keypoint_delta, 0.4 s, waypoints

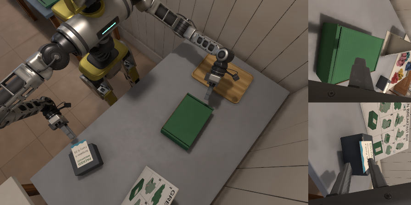R -408 842 166, 64 34 -69, 23 -94 -25, 33. L 257 765 342, -27 69 -67, -41 -71 -57, 0. Base. Camera 926, 0 92 38, 100 0 0

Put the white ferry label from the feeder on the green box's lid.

R501502497500500500500500499 L500500500500501500500501500 B500500500
